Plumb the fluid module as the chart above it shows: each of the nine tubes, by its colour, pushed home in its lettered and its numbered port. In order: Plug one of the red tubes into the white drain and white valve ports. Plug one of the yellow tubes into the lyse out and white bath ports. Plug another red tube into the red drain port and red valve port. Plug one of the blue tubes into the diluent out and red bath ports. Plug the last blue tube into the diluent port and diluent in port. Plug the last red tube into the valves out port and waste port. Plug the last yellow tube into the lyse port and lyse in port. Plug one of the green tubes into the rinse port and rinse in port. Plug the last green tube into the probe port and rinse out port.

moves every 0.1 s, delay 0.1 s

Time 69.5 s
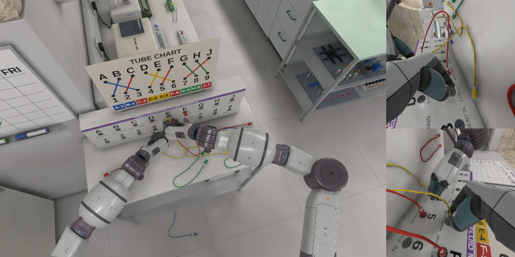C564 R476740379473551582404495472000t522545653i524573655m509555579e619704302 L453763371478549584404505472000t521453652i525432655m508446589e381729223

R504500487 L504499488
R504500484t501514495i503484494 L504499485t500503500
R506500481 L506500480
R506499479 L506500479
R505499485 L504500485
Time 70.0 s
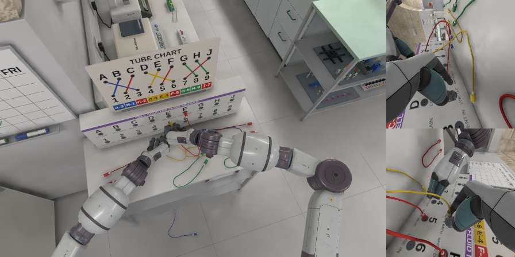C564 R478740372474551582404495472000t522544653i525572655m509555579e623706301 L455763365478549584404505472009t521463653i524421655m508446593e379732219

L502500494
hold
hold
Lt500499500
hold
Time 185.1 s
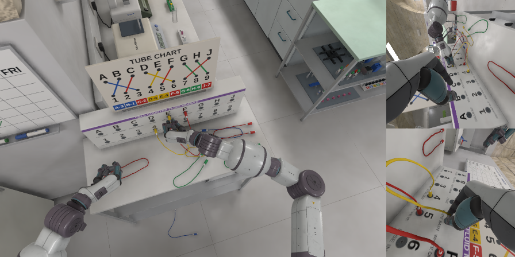C564 R475740379471535589404494471000t523546653i525568655m509555584e618744302 L415722318478550584404505472008t521462653i523422655m509446593e363711164

hold
hold
R498503513
R497502512
R499502512
R501502513
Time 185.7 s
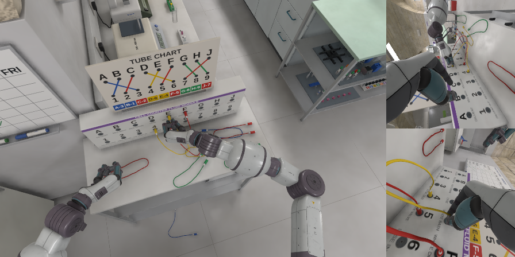C564 R475740379471535589404494471000t523546653i525568655m509555584e618744302 L415722318478550584404505472008t521462653i523422655m509446593e363712164

R501504513
R499506512
R499505512
R499504512
hold
L499502503
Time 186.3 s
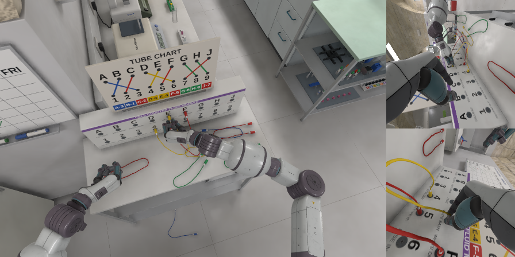C564 R476740379471535589404494471000t523547653i524568655m509555584e618745302 L415722318478550584404505472008t521462653i523422655m509446593e363712164

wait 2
R498502508t499506498i501494498m500500501
R498500505t499500499i500500499m500500504
R499500501t499494500i499507500m500500507
R501497497t499492500i499510500m500500507
R503484489t499492500i499510500e506490500 L500501500500499500500
R506471480t499496500i499505500 L500501500500497500500
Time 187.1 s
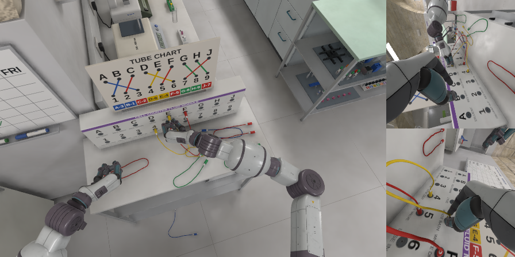C564 R476740378472535589404495472004t522540653i524576655m509554592e619744302 L415722319478550584404505471008t521462653i523422655m509446593e363712164

R511471474500499500500t500499500i500501500 L499505499500491500500
R514483471498497499500 L499509499500485500500e501492499
R515494475498497499500 L499512500500481501500e501493503
R513501482498497499500 L499511500500480501500
R511507487498496499500 L498513500500478500500
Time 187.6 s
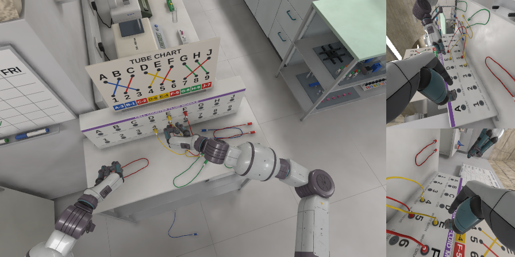C564 R481730365469536588405495469008t521538653i524578655m509555593e628739300 L413726319460550577413505452008t521462653i523422655m509446593e363710165

R510507488497496499500 L497515501500475500500
R512507487497496499500 L497516502500472500500
R514508487497495499500 L497516502500471501500e505494538
R514509487497495498500 L496515502500471501500
R513508487497495498500 L496516502500471501500
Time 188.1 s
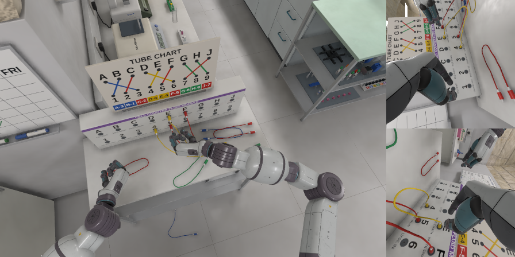C564 R487734358463540584408495462008t521538653i524578655m509555593e636737296 L410734318431550552442505418008t521462653i523422655m509446593e365708180

R513508486497496499500 L495517503500470500500
R513508486497496499500 L494518503500470501500e515495554
R513508487497495499500 L494517503499470501500e517494553
R513508487497495499500 L494517503499470501500e520493553
R513508487497495499500 L494517503499470501500e523491552
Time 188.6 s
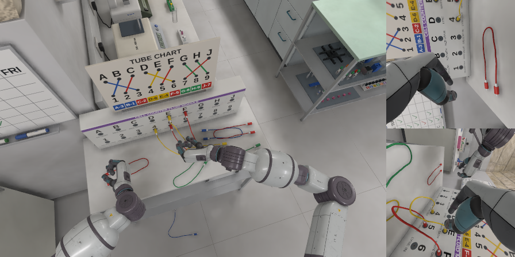C564 R493737352458544580410495456008t521538653i524578655m509555593e643736293 L406741318415551517484506401008t521462653i523422655m509446593e370707200

R513508487497496499500 L493518503499470501500e524496550
R513513486497496498500 L493522502499471501500e523505546
R511516488497496498500 L492532502499474501500e520514539
R509522490498496499500 L491543500499479501500e517520532
R506517494 L491544498499486500500e508521517
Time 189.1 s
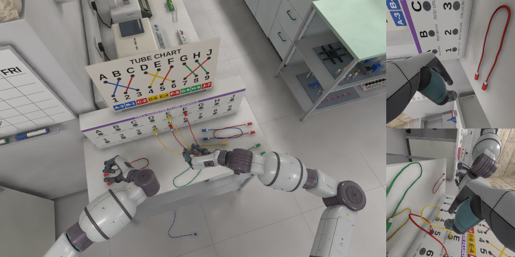C564 R499744344454549574414495449008t521538653i524578655m509555593e652737287 L402754317418550471536506407008t521462653i523422655m509446593e383710225

R502507497499499500500 L493536497e502517506
L495520497
hold
L500500500500500500500
hold
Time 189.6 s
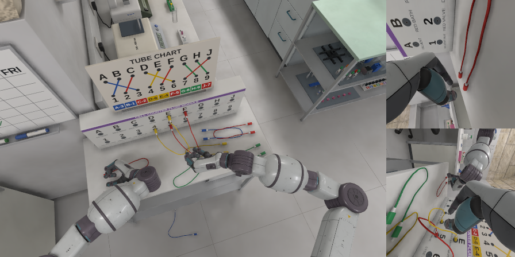C564 R500747342452550572415494448008t521538653i524578655m509555593e653738286 L400766316421550464544505410008t521462653i523422655m509446593e383714226

hold
hold
L501512499
L503524498500501500500
L503529498
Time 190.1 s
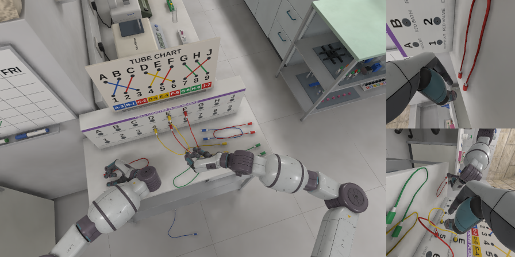C564 R500747342452550572415494448008t521538653i524578655m509555593e653738286 L400769316421550464544505411008t521462653i523422655m509446593e383717227

L501523500
L500514500e502504503
hold
hold
Lt502500500
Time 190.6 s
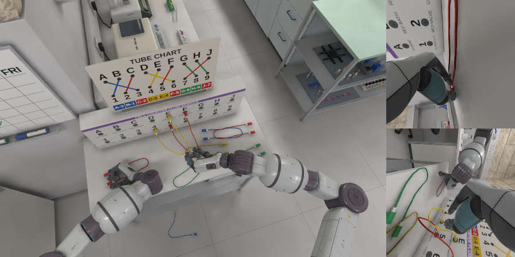C564 R500747343452550572415494448008t521538653i524578655m509555593e653738286 L401776316421550465544506410008t520462653i523421655m509446593e384719228

Lt502499500i501504500
Lt502495500i501507500
hold
Lt501495500i501509499
Lt501495500i501510499
Lt501495500i502510499
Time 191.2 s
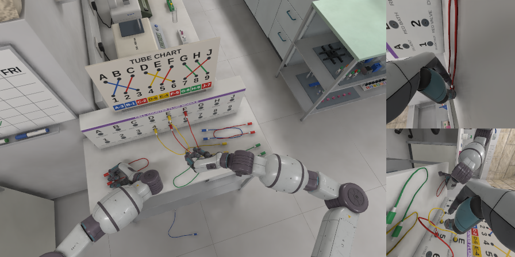C564 R500747343452550572415494448008t521538653i524578655m509555593e653738286 L401776316421550465544506410002t521457653i523424656m509446593e384719228

Lt501499499i501507498
Lt501495498i502511496m500500498
Lt502490497i503515495m500501496
Lt502488496i503517494
Li503516495m500500496
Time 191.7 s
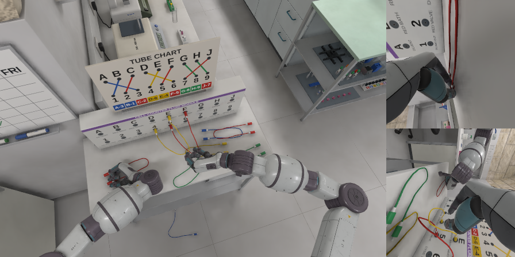C564 R500747343452550572415494448008t521538653i524578655m509555593e653738286 L401776316421550465544506410000t521455653i524426656m509446591e384719228

Lm500500496
Li503516495m500500496
Lm500500496
hold
Rt500499500i500502500 L500501499m500500496
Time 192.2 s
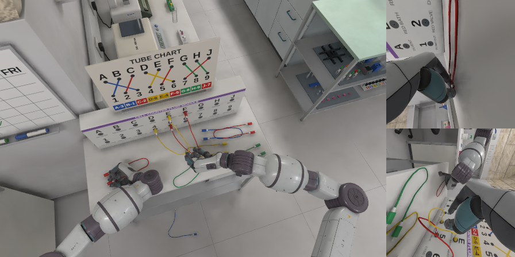C564 R500747343452550572415494448008t521538653i524578655m509555593e653738286 L401776316421550465544506410000t521455653i524427656m509446585e384719228

R499500501499500500500t500495500i499505500 L500489500499501500500
R496500501497501500500t500494500i499506500 L501474500499503501500m500500496
R490499501492505500500t500495500 L503457502501508503500t501491498i502513496m500499497e496477491
R483498500487508500500 L506449502503513505500t501494499i501509497e493473485
R476497501481511501500 L507445503504519508500i501508498m500499500e489471477
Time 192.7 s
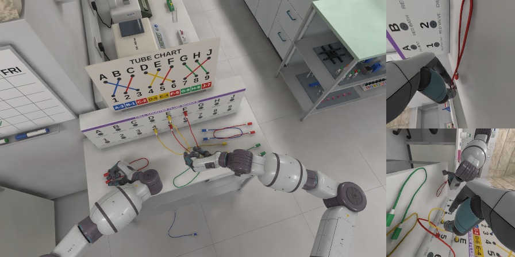C564 R498748343455555570413490452017t521532653i523584655m509555593e648737289 L402764317417547471536508407000t521456653i525428656m509446579e382712224

R472497503477513501500 L507447504504522509500m500499501
R470497503476514501500 L507447505504524510500t501491497i501509497e486475467
R470499503476514501500 L507448505505524511500t501490497i501511497m500499500e485480464
R470497504476515501500 L507447505505525511500t501489497i501512496m500500499e485483460
R470496504476515501500e463492515 L507446505505525511500t502488497i502513496e485489457
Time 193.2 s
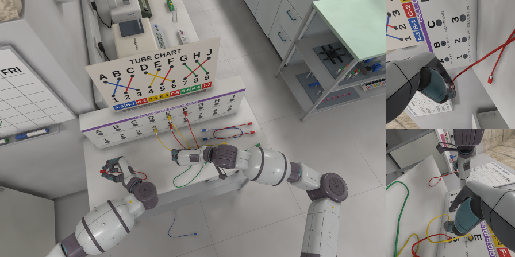C564 R486748344467577554406476477017t521532653i523584655m509555593e634736297 L405739320406535505501517401000t521457653i524428656m509444580e376702212

R470499503476514501500e463493514 L506447504505524510500t502486496i502514495m500500499e485492457
R470498503477514501500 L505446505505524510500e486494455
R468500502478513501500 L505447506505523510500t502487496
R467500502479512501500 L504446507505522509500i502513496e488508462
R465501501480512501500 L503446507504522509500
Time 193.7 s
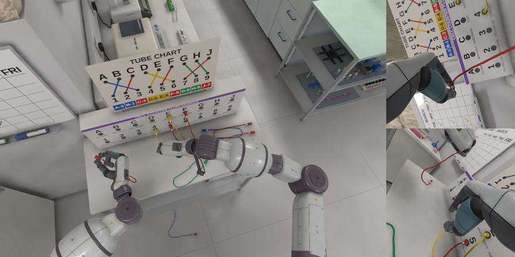C564 R469747344475594521405471515017t521532653i523584655m509555593e611733305 L409708325414514549455521413000t521457653i524429656m509444579e368698188

R465500501480512501500 L503446507504522509500e492509469
R465501500480512501500 L503446507504521509500e494508475
R466500500481512501500 L503446507505521508500
R465501500481512501500 L502446508505521508500e497502483
R466501500481512501500 L502447508504521509500e499500490
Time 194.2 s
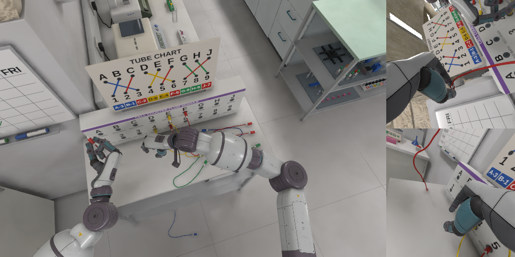C564 R451748343475596492412481544017t521532653i523584655m509555593e591733308 L412680329435498576425517436000t521456653i524428656m509444579e366701176

R468501500482511501500 L501450508504520508500e500498495
R471502500484510501500 L501453508504518507500e501493498
R477501500487508502500 L501461506503515506500e503486499
R485501500491506501500 L501472504503510504500
R491501500494504501500 L501483503502507503500t502489497i502512496
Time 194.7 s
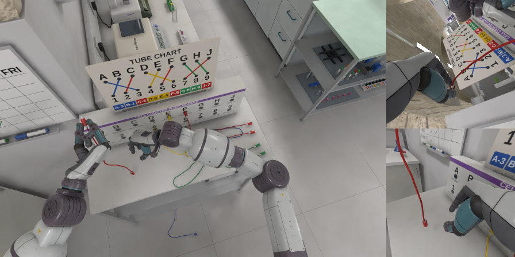C564 R436748342469590469421495561017t521532653i523584655m509555593e577734308 L414657333462487591408508462000t521456653i524428656m509444579e367696175

R492500500496503500500 L501486503501505502500t502490497i502511496e504482497
R491501500496503500500 L501487502501505502500t501493498i501507498e505479496
R491500500496503500500 L501488502501505502500m500500501e506477494
R494501500497502501500 L499490501m500500502e506480495
Le503490497
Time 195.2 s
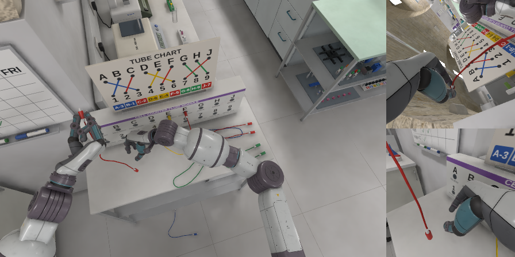C564 R432748342468587463424499566017t521532653i523584655m509555593e573733308 L415651334470483594405506470000t521457653i524428656m509444579e368688173

Lm500501502e501497500
R500500500500500500500 Le500499500
Le500500500
R500500500 Le500500500
Le500500500
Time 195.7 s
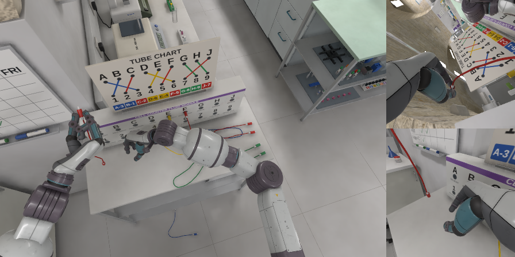C564 R431748342467586462425500566017t521532653i523584655m509555593e573734308 L415649334471483594404505471000t521457653i524428656m509445581e369685172

Le500500500
R501500501 Le500500500
Le500500500
Le500500500
Le500500500
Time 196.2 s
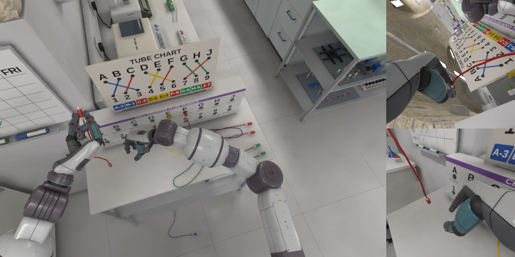C564 R432748342467587463425500566017t521532653i523584655m509555593e573734308 L415650334471483594404505471000t521457653i524428656m509445581e369685172

Le500500500
Le500500500
Le500500500
hold
hold
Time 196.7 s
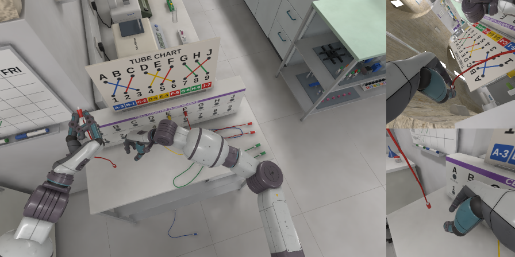C564 R432748342467587463425500566017t521532653i523584655m509555593e573734308 L415650334471483594404505471000t521457653i524428656m509445581e369685172

hold
hold
hold
R488502490502500506500
R477504480504501513500
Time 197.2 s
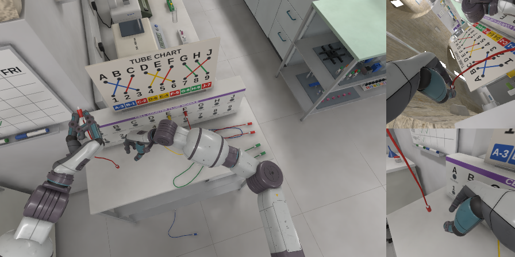C564 R432748342466586463425499566017t521532653i523584655m509555593e573735308 L415650334471483594404505471000t521457653i524428656m509445581e369685172

R472506474504501516500
R476504478503500514500
R486503486502500509500
Re502503500
R500500500
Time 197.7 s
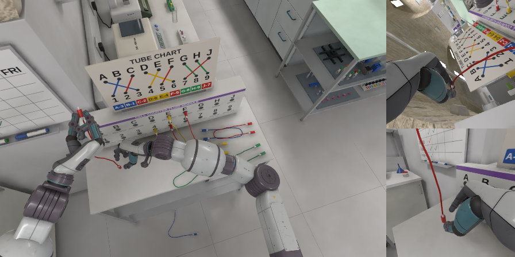C564 R420750333450580468427481566017t521532653i523584655m509555593e573745307 L415650334471483594404505471000t521457653i524428656m509445581e369685172

hold
hold
hold
R499501500
R499501500
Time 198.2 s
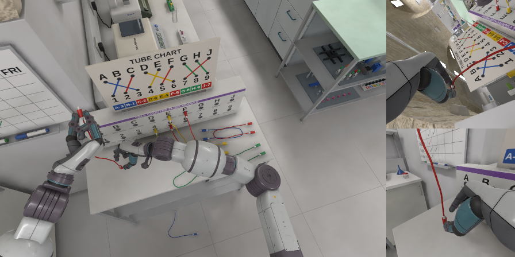C564 R420750333449580468428480566017t521532653i523584655m509555593e574744307 L415650334471483594404505471000t521457653i524428656m509445581e369685172

R499501500
hold
hold
R509502502495499497500
R516504503490499494500
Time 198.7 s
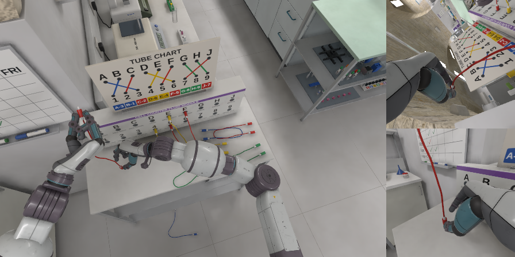C564 R420750333449580468428480566017t521532653i523584655m509555593e574744307 L415650334471483594404505471000t521457653i524428656m509445581e369685172

R514503503492499495500
R506501501
R501500500499500499500
hold
hold
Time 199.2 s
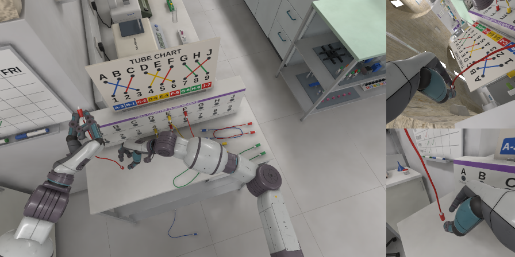C564 R425751334454579460426491567017t521532653i523584655m509555593e575744307 L415650335471483594404505471000t521457653i524428656m509445581e369685172

hold
hold
hold
R500499500
hold
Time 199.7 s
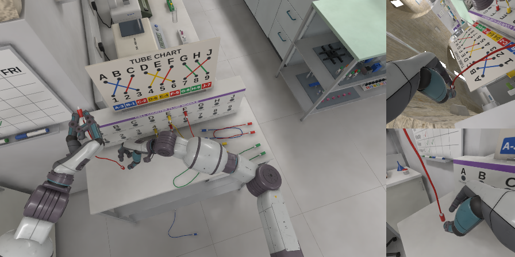C564 R425751334454579460426491567017t521532653i523584655m509555593e575743307 L415650334471483594404505471000t521457653i524428656m509445581e369685172

hold
hold
R501499498503500495500
R502497497506500490500
R502494496507500488500
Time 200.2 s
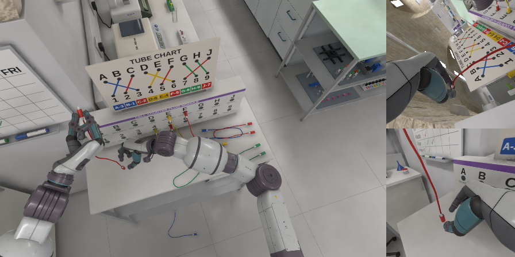C564 R425751334455580461426492567017t521532653i523584655m509555593e574742307 L415650335471483594404505471000t521457653i524428656m509445581e369685172

R502496496507500489500
R501498498504500493500
R500500499
hold
hold
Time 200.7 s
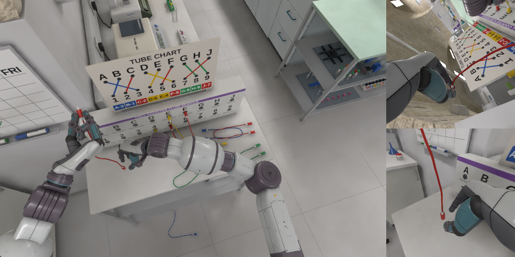C564 R426750332468589468425497566017t521532653i523584655m509555593e571733308 L415650334471483594404505471000t521457653i524428656m509445581e369685172

hold
R494500492502499504500t500501500i500498500
R490501485503499508500t500505500i500495500
R491502487i500494500
R497500495500500503500t500505500i501494500e503502500
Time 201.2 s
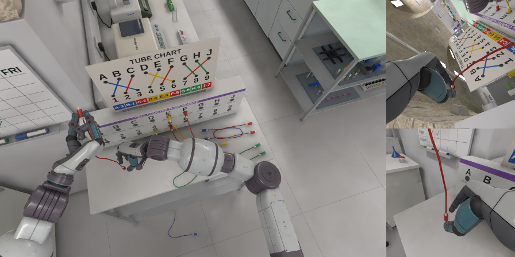C564 R423750329462588470425491566013t521534653i523581655m509555593e572737308 L415650334471483594404505471000t521457653i524428656m509445581e369685172

Rt500504500i501494500
Rt500504500i501494500
Rt500504500i501494500
Rt500504500i501494500
Rt500504500
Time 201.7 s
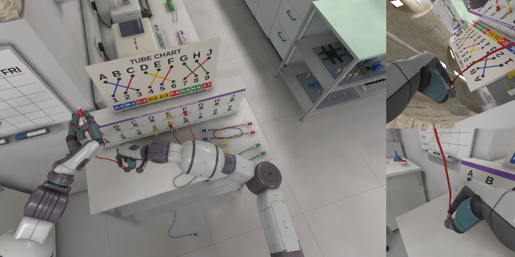C564 R423750328461587469425490566003t522540653i524573655m509555593e572736308 L415650334471483594404505471000t521457653i524428656m509445581e369685172

Rt500503499i500496498
Rt501507498i501492497m500500497
Rt501510497i501489496m500499496
Ri502490497
R500500500501500500500t501511497i502490497m500500496 L499501499
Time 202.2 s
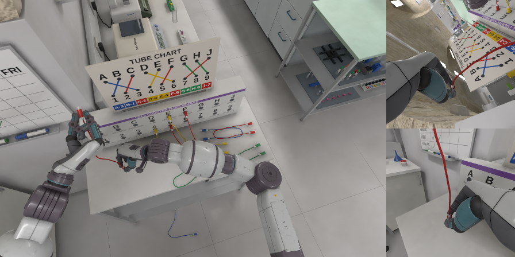C564 R423750328461587469425490566001t521541653i524570655m509554590e572736308 L415650334471483594404505471000t521457653i524428656m509445581e369685172

R501500500503499500500m500500496 L496505497499501500500e498504496
R502500500505498499500m500500496 L492510494498501500500e496511494
R502499499505498498500m500500496 L489513492497500499500e494518494
R502500499506497498500 L488514491497500499500
R504499500510495498500m500500496 L481522486495501499500
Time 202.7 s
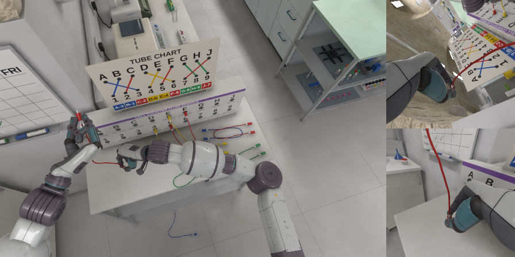C564 R424750328463589474424487563000t521541653i525570655m509554584e573735308 L412654332471486595404505471000t521457653i524428656m509445581e367691170

R507499500515493497500 L473533480493501498500
R508498499518492496500m500501497 L467541477492500497500t501492498
R508498499519492495500 L468542477491500497500t501491497i501509497m500499499
R509497502521491495500e506482502 L475546483490501497500t501490497i501510497m500499498
R509495504523490495500 L484550491489501497500t502489497i502511497
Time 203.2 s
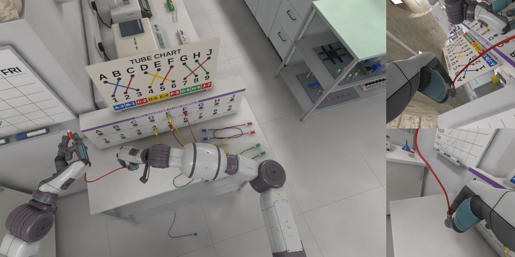C564 R427750329472596496415477548001t521541653i525570655m509555579e576729309 L398672322471500596404505472000t521456653i524428656m509445581e363707158

R509492508524489494500 L496554503489501497500t502488496i502512496
R509491512524489494500 L507554513489500497500t501487496i502514496m500500499
R509490513524490494500 L513554518489500497500t501490497i501510497
R509490513524490494500 L515553518490500497500t501494499i501507498e500498515
R509490512524489494500 L514553517490501497500m500500501e500498516
